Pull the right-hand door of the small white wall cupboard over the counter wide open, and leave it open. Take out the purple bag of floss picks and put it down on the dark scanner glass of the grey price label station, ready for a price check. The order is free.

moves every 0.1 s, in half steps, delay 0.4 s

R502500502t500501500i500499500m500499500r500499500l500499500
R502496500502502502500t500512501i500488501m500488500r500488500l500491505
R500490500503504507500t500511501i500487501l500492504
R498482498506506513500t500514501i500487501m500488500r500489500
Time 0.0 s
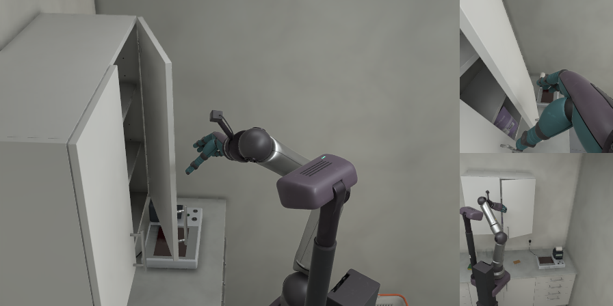C533 R480688537426566510514500599096t515488623i521606624m504606625r487607622l472604602e574712540

R496472497510510518500t500513500i500488500m500488500r500489500l501490504
R497464495513512522500t500513500i500489500m500488500r500488500l500487502
R495458493516516527500t500510500i500490500m500488500r500488500l500491501
R493456493520518529500t500507500i500498500m500498500r500494500
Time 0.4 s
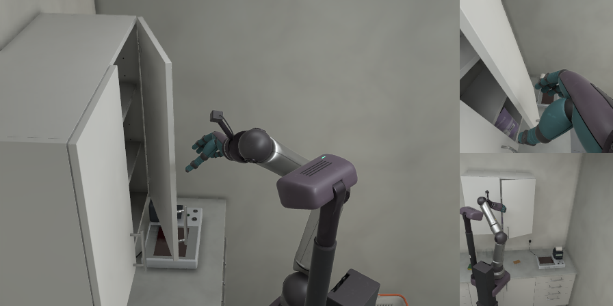C533 R480687537425565512515499599081t515498624i521594625m504596625r487596622l472596607e574712540

R491454493522518527500t501521497i500491499m500496499r500496500l500499500
R491454495523520525500t500505499i500496499l500499500
R491452495523522523500t501517497i500488499m500491499
R490452497523522521500t499490501i500503500m500499500
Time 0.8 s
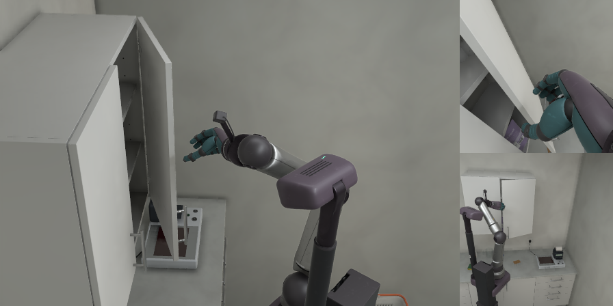C533 R479680537418553522523494597054t515512624i521581626m504582625r488582622l473583609e573712538

R490452497524524519500m500501501
R488452496524524518500
R488450496524526516500
R488450498524528514500
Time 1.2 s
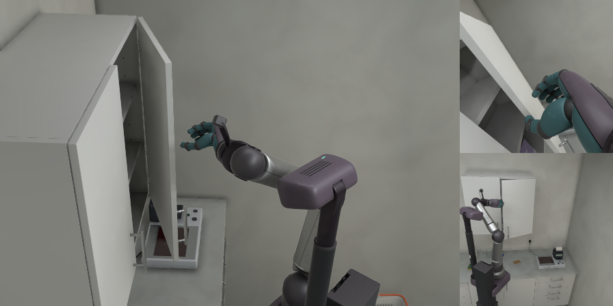C533 R477672536416537539536485592033t516527623i521572625m504577624r488580622l473582609e569711534

R490450499522528513500
R490450501523530511500
R490450501521530509500
R490450503519530507500
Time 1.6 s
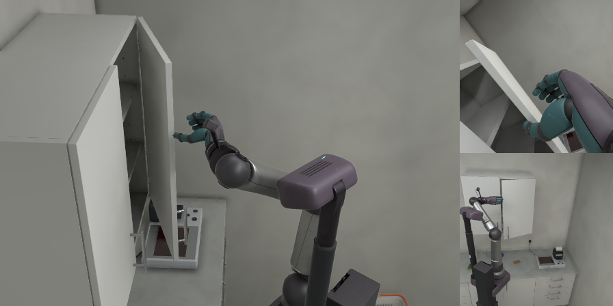C533 R475663536419523555550477583049t514515624i521579625m504579625r488580622l473582609e563710529

R490452503518528504500
R492460503516524504500
R496470501512518502500
R500480502508512501500
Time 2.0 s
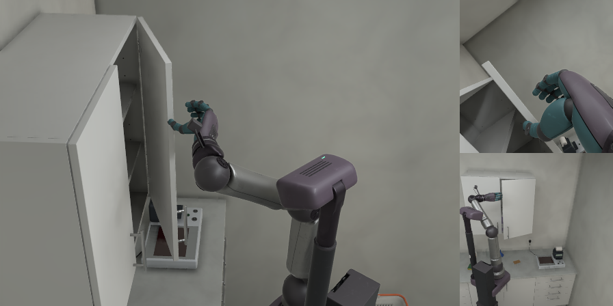C533 R473654536429510570565470570049t514515624i521579625m504579625r488580622l473582609e553711522

hold
hold
hold
hold
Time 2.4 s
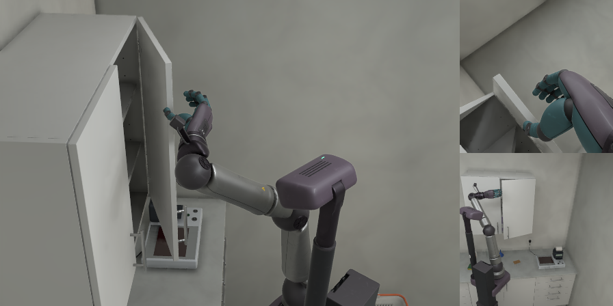C533 R471648537439503579574466558049t514515624i521579625m504579625r488580622l473582609e543713515

hold
hold
R504498503
R505498505
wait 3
R502500502
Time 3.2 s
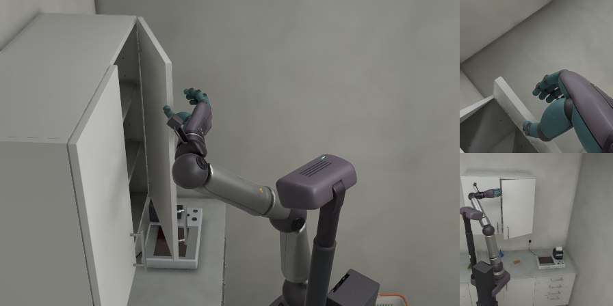C533 R471647537441502580575465556049t514515624i521579625m504579625r488580622l473582609e542713514

R496498512
R486496524
R478494539500502502500
R473494551t501506501i500495501m500494500r500494500l500494500
R470494558t501512501i500489501m500488500r500488500l500488500
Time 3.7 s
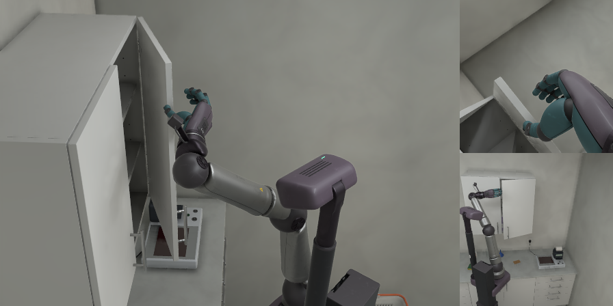C533 R471647537441502580575465556049t514515624i521579625m504579625r488580622l473582609e542713514

R471492561t500512500i500488500m500488500r500488500l500488500
R478492553t500512500i500488500m500488500r500488500l500488500
R484494542t501510497i500493498m500497499r500493500l500493500
R492496525t500503500i500495500m500496500
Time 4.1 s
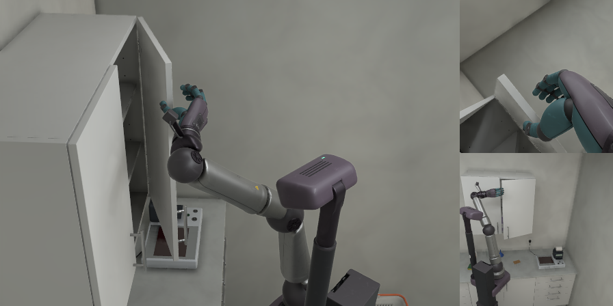C533 R468646542441502581576466556048t515516624i521578625m504578625r488579622l473581609e539714515

Rt500508498i500495499m500498499r500495500l500495500
R507498511498498502500t501521493i500490497m500494498
R514500514496498501500t504535484i499483493m500491496
R526498518490496503500t503532486i499484494m500493497
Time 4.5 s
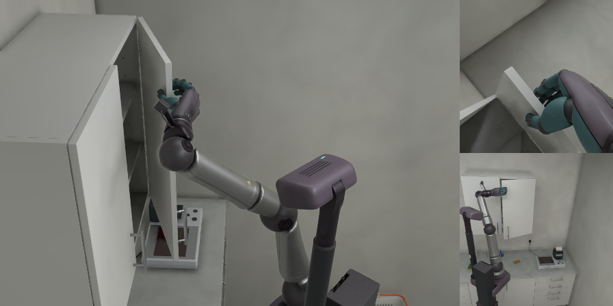C533 R463645550441502581576466556021t515529625i521565626m504565626r488565622l472567609e536715516

R537496521486492502500t502528488i499483494r500498500l500499500
R549496527479490503500t502525490
R560496535473488504500t502522492i500486496m501497499
R570496544469486504500t502518494i500488497m501498500
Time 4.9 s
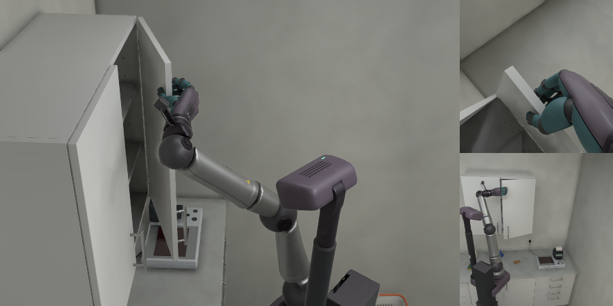C533 R463645552441502581576467556014t516533623i521563625m504559623r488559622l472561609e536714517

R581496554465484505500t503515495i500490498
R588498565463482503500t503512497i500492498m500499500
R595498574463482503500t504509497i500494498
R593498584465480503500t504506498i500496499m500500499
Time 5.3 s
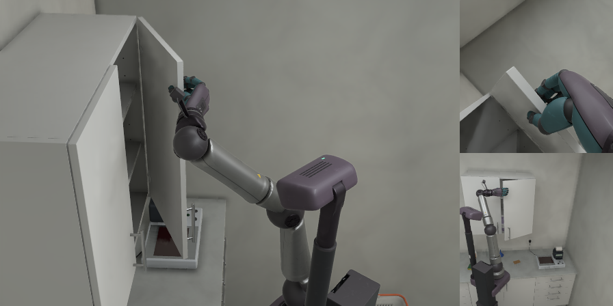C533 R470645555437509577574474563013t514533623i520563625m504559623r488557622l472560609e541713519

R590500590469478502500t504505499i499498500
R588500595475478503500t504507499r500499499
R583500599479478503500t504512497i499496499m500498499r500498499
R578500604483478506500t504515496i500495498m500497499r500497499
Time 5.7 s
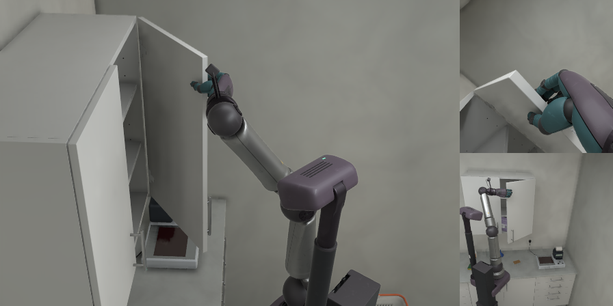C533 R482644562431520569569488572013t513532623i521561625m505560624r488557622l472560609e551711523

R572502607487476506500i500495498m500496499r501495498l500499500
R564502608493476507500t505513496i500496499e546504506
R556502607495476509500t505512497i500498500e535504511
R547502608498474512500t506511497i500499500m500497499l500497499e528504518
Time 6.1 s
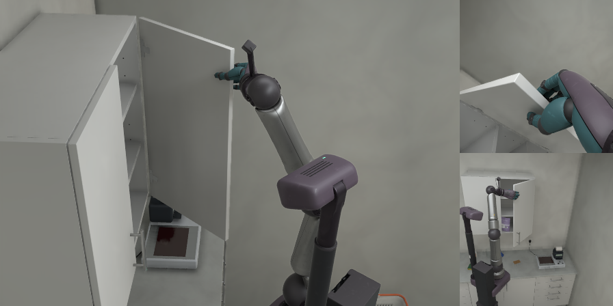C533 R499644577422530555558503581013t514532624i520560625m505560624r487559622l472560609e562710527

R541502609502474514500t506510497i500501500m499498499r500495498e524504528
R536502614506474517500t506509498r500496498e532508545
R530504619507474519500t506508499i500499500m499500500l499498500
R521506620509474521500t507509498
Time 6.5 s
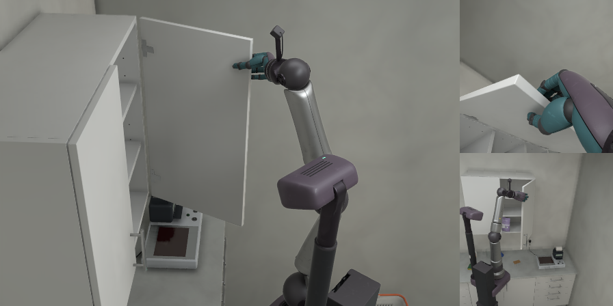C533 R510644594413529541545509589012t513532624i521558624m505560624r488560622l472561610e571711528

R511506619511474524500t507511497i500498499r500497499e532516571
R503508607513476524500t503509498m501500501r500498499l500497499e511512550
R497506594512480526500t502507499i500501500m501501501e490504531
R493504576511484524500e479502521
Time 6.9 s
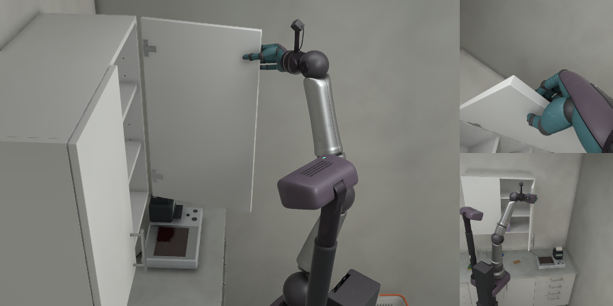C533 R517644611406520526528509595014t513530624i521559624m504559624r488560622l473561609e576712535

R491502561509486521500r500499500l498499500e473498518
R490502545506490515500t500503499i500499500l499500500e474498514
R492500531505494511500t500499500i500499500r500501500l500501500e476498511
R494500515503496507500t500497500i500501500m500502500r500502500l500502500e483498506
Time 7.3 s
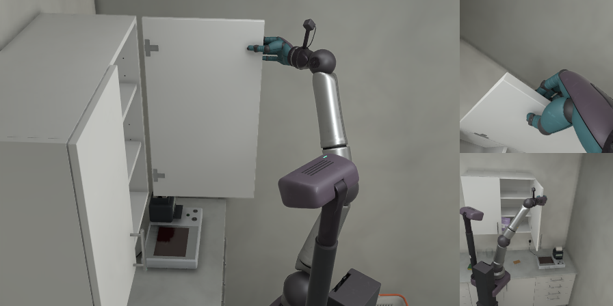C533 R519645630401506512512504599014t514530624i521558624m504560625r488559622l474561609e580715545

R495498503501498504500t500495500i500504500m500504500r500505500l500504500
Rt500488500i500513500m500513500r500510500l501511500
Rt501488500i500516500m500515500r500515500l499517500
R502498498r500511500l499512500
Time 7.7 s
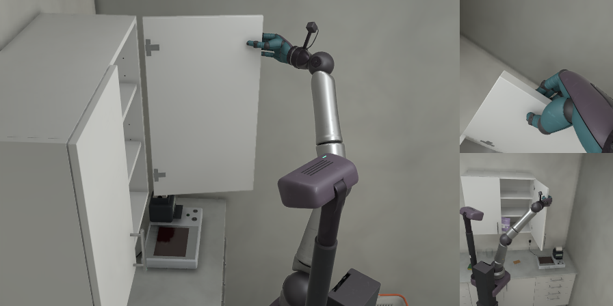C533 R519645639400496505505500600015t514530624i521559625m504560625r488560622l474562609e576715549

Rr500508500l498508500
hold
R504502499t500495500i500506500m500505500r500507500l500506500
R515508496t500494500i500507500m500506500r500507500
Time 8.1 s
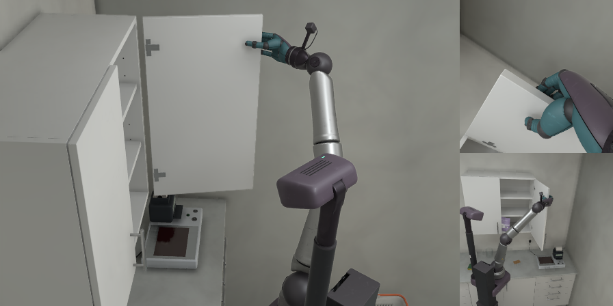C533 R518645640400494504504500600036t514520624i521570625m504572625r487570622l474572609e575715549

R531518496l500505500
R553530495
R571542496
R583552496
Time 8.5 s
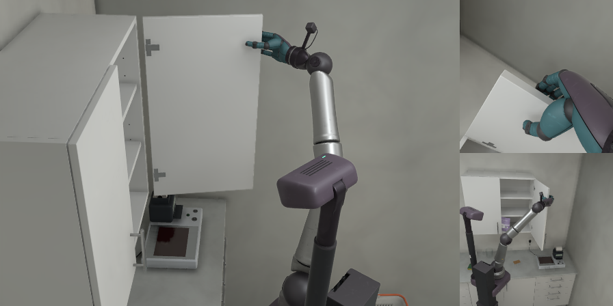C533 R518645640400494504504500600047t515515624i521578625m504578625r487578622l472581610e575715549

R586562492
R575574480498498498500e491490436
R555586465495496495500e457486429
R523594449493494493500e401482431
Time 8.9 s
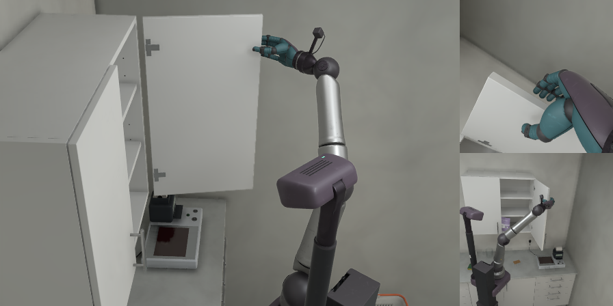C533 R525649640400494504504500600057t515511624i521583625m504583625r487584622l472586609e578714543

R495600437491492491500e339486451
R473604432490492488500e303500478
R463606430490490488500e309516497
R455604429491488489500
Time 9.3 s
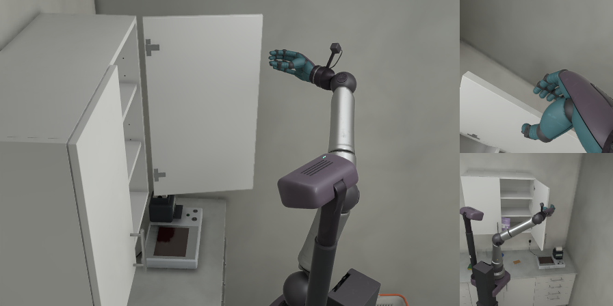C533 R538661637400495503503501600058t515511624i521583625m504583625r487584622l472586609e577712533

R450600428495484489500t500495500i500505500m500505500r500505500l500504499
R439596431497480490500t500483500i500517500m500517500r500517500l500511496
R428594435497476492500t500478498i500522499m500522500r500522500l500514495
R417590442497474492500t500483498i500516499m500518500l500512495
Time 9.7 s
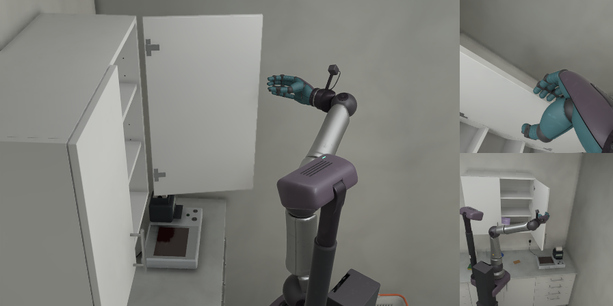C533 R536679627400501500500507600058t515511624i521583625m504583625r487584622l472586609e548711527

R410588449499472492500l500507497
R405584456501470494500l500504498
R401582460503468496500
R396578465505466497500
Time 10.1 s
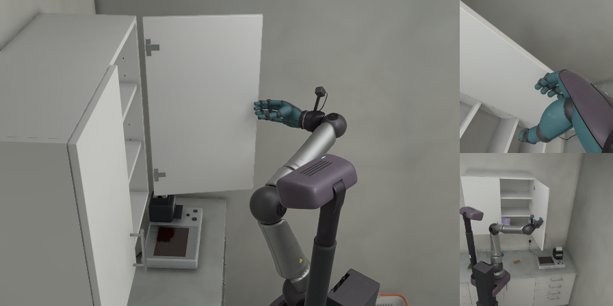C533 R526696615401506490491510599087t515496624i521599625m504598625r487599622l472596606e528717525

R394576467504464499500e502502472
R391574470504464499500e522492475
R391574470504466499500e527488484
R391572468506466499500e517490496
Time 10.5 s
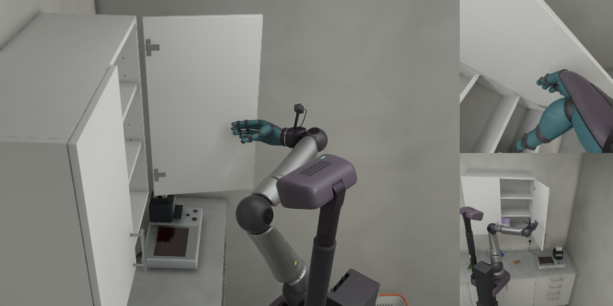C533 R510711607404509474475510596096t515488623i521606624m504606625r487607622l472604603e520720520

R391572468506466499500e507494509
R392572467506466501500e497500518
R392570465506466501500e486506526
R392566463506466501500e470512528
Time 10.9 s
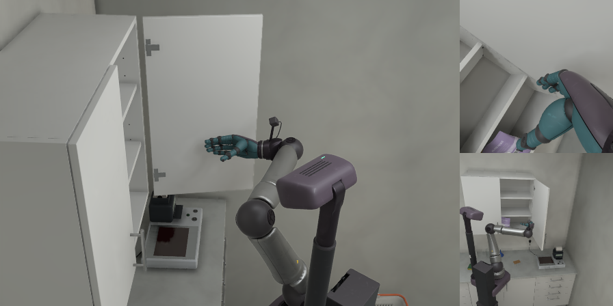C533 R491724601412511454455508589096t515488623i521606624m504607625r487607622l472604602e522720516

R394564461506466501500e455520530
R395564457504466501500e445528529
R397562455504464501500e440536528
R398560451504464501500
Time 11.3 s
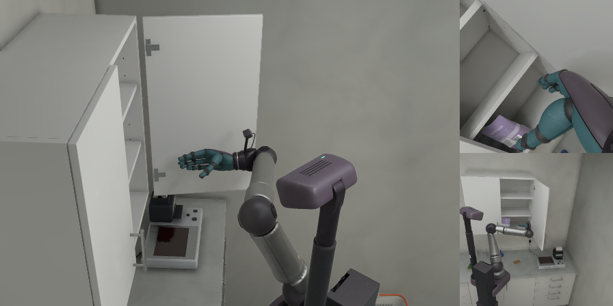C533 R475735595421512440440505580096t515488623i521606624m504607625r487607622l472604602e522720519

R402558452506466503500e457530530
R408554451504468503500e462528529
R418546454504470503500
R437536463504476503500
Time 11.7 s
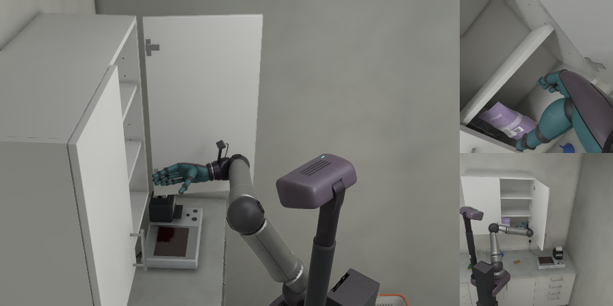C533 R454747587437514423423503564096t515488623i521606624m504607625r487607622l472604602e514724524

R455526475502484502500
R476514486502492502500
R493506495500496500500
R500500498
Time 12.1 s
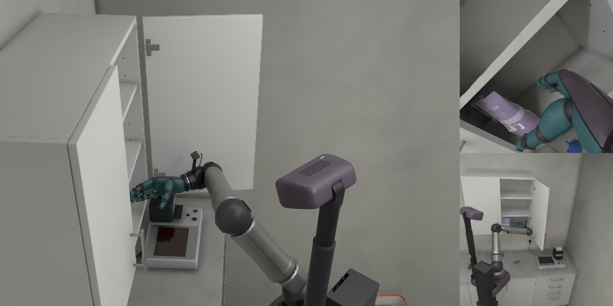C533 R438757579454516413412500547096t515488623i521606624m504607625r487607622l472604602e506729528

hold
hold
hold
hold
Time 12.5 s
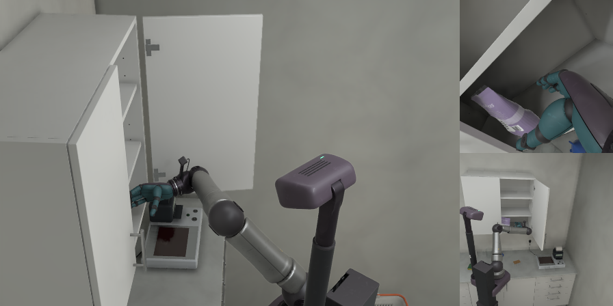C533 R432760575460517410408499540096t515488623i521606624m504607625r487607622l472604602e503732530

hold
R506496499
hold
hold
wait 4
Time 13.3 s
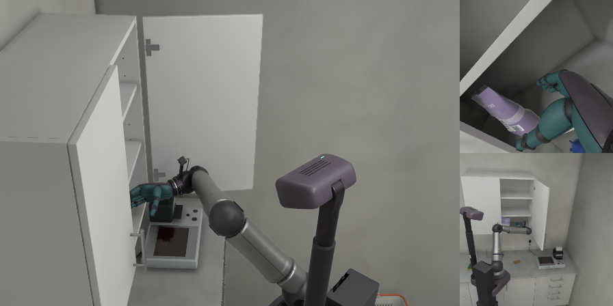C533 R432760575461517410408499540096t515488623i521606624m504607625r487607622l472604602e503732530

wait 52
R497504492495500503500
R489510478493498505500
R480514459489498505500e495504481
R475512446489498505500e496502469
R474508438
R475502434t500511502i500492501m500494500r500494500l500496502
R477500434t500518502i500484501m500488500r500488500l500491505
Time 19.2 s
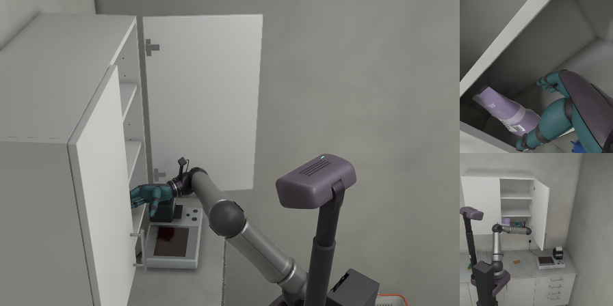C533 R431760574461515409408499540096t515488623i521606624m504607625r487607622l472604602e503732530

R477498436m500488500r500489500l500492504e514492458
R482498445t500512500i500488500m500488500r500489500l500494503
R484498455t500511500i500488500m500488500r500489500l500492503
R494498473t500513500i500487500m500488500r500489500l500491502
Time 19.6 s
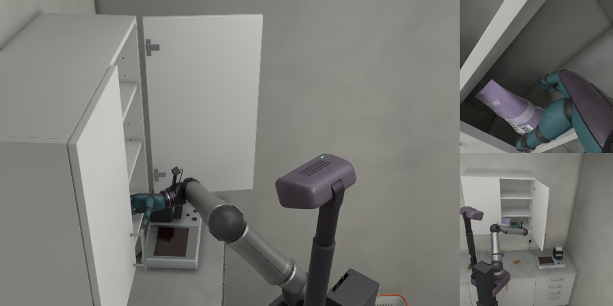C533 R426762564461510408408499539096t515490623i521604625m504605625r487605622l472603603e503731524

R500498488t500512500i500488500m500488500r500489500l500490502
Rt500510500i500488500m500488500r500488500l500487500
Rt500509500i500488500m500488500r500488500l500488500
Rt500509500i500495500m500488500r500488500l500489500
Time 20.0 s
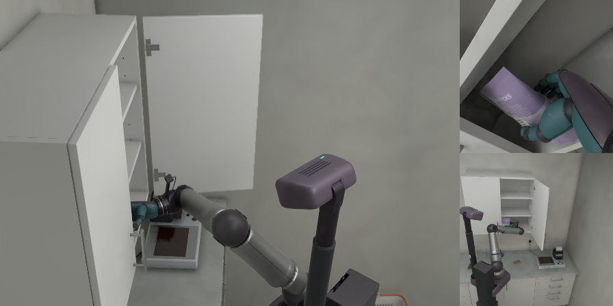C533 R422762554461510408408499539064t515508625i521585625m504589625r487590622l472594608e506730518

Rt500508500i500494500m500495500r500492500l500490500
Rt501505500m500494500r500494499l500495500
Rt501504499m500498500r500491499l500492500
Rt501509498i500494499m500496499r500491499l500493500
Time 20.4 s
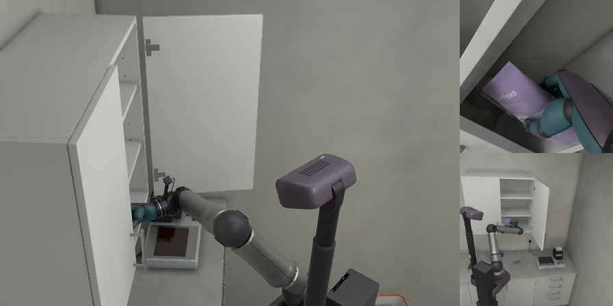C533 R421762553461510408408499539037t515520625i521570626m504574625r487576622l473578609e506730517

Rt501512497i500493498m500496499r500492500l500493500
hold
hold
Rt500508498
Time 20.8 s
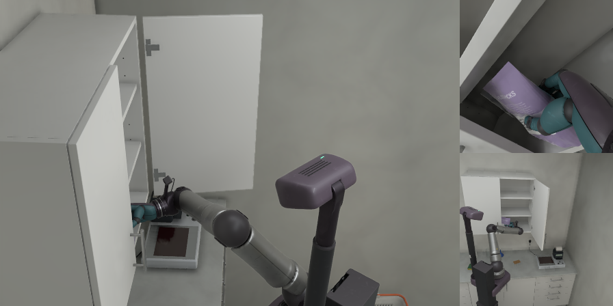C533 R421762553461510408408499539028t515524625i521566626m504568626r487568622l473569609e506730517

Rr500497499
Rt500506499l500498500
R505494505t500504499i500498500
R510486512
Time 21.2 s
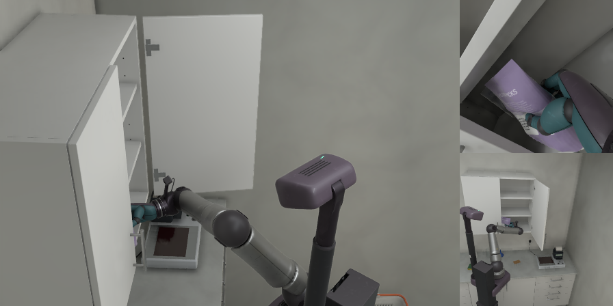C533 R421762553461510408408499539019t516529624i521562625m504565625r487562622l472563609e506730517

R520484527t500502500i500499500
R534486547
R550492562500502500500t499502500r501498500e496502532
R565494568t499502500i500499500e495500534
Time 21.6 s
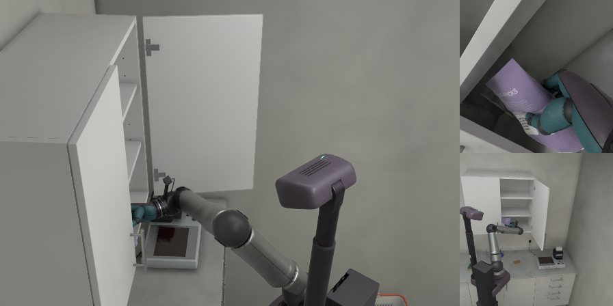C533 R421762553461510408408499539018t516530624i521562625m504564625r487561622l472562610e506730517

R582496566500502500500r501497500l500499500e501496533
R595498558498502500500e523480538
R600498550500504500500l501498500e548466543
R598498538r500498499e561458541
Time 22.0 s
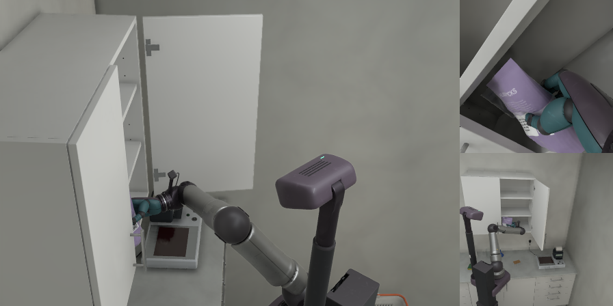C533 R426760559461510408408499539020t516529624i521562625m504564625r487560622l472561610e507729521

R583496528500502500500e554466532
R562498517500502500500e539476522
R539498510e526486514
R522498505
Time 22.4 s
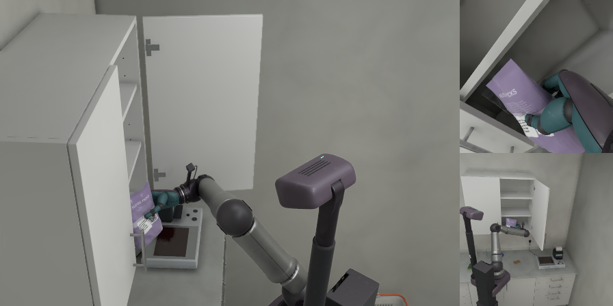C533 R440760569459509409409499541021t516528625i521563625m504564625r488559622l472560610e510726527

hold
hold
hold
R504498501
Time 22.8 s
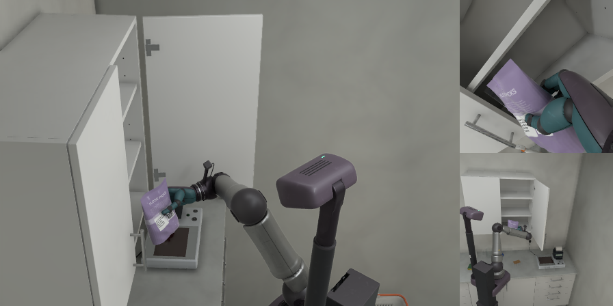C533 R451760573458509410410499543021t516528625i521563625m504564625r487559622l473560610e518721531

R504500501
R505512507500504500500
R508528515500508502500
R510552528500514502500
R513576540502518502500e458528526
R515598551502524502500e456532540
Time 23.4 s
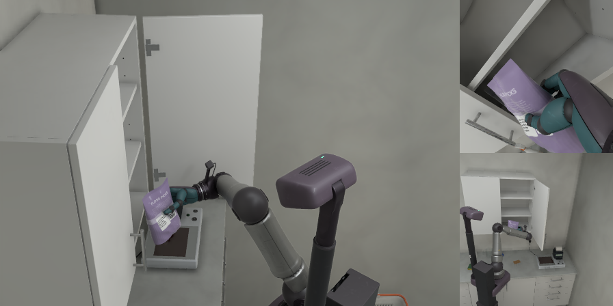C533 R452760573458510410409499543021t516528625i521563625m504564625r487559622l473560610e519721531

R516612557502528502500e458536555
R518618559502530502500e455542560
R518620561502532502500e447554563
R518622561502532502500e443564563
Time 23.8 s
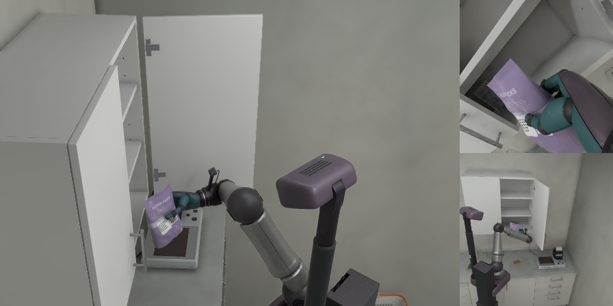C533 R453770578450509414413498550021t516528625i521563625m504564625r487559622l473560610e515723534

R518622561502532502500e444572565
R518622561502530502500e459570575
R516618561504530503500e474568583
R515616567504532503500e482570584
